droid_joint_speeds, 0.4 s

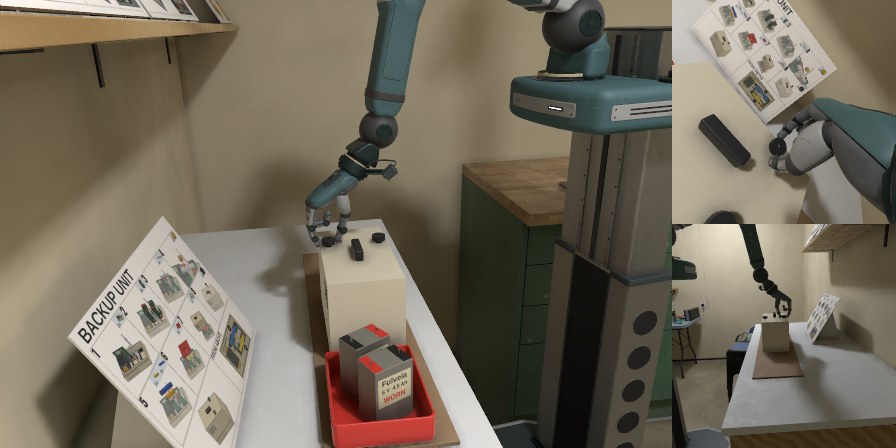R joints 0 55 113 -25 -2, 584 17 185, 1 -2 -100, 100 4 1, 15, tips 12 26 124, 19 68 125, 6 44 70. Torso joints 952. Camera 785 1007 587, -20 -92 -35, -97 23 -5

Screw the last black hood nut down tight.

[0.00, 0.00, 0.00, 0.00, 0.00, 1.00, -0.004, 0.034, -0.002, 0.005, -0.032, -0.005, 0.000, 0.000, 0.000, 0.000]
